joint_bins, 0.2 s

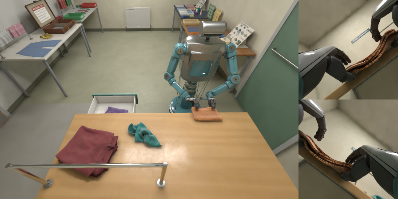R joints 13 18 -42 85 -120 -42 136, 539 -103 825, 93 17 -34, 33 6 94, 38, tips 16 20 124, 21 73 125, 4 74 126. L joints 45 21 -95 80 -78 -77 124, 537 44 824, 93 -16 -34, -34 6 -94, 39, tips 15 -20 124, 21 -73 125, 4 -75 125. Torso joints 279. Base. Camera 1357 -526 1793, -70 -1 -72, -1 100 -1

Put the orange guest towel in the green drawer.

132 127 127 123 128 128 131 98 128 130 128 128 126 128 128 127 128 129 126 129 123 128 130 131 90 128 126 128 128 130 128 128 131 128 128 128 128 128
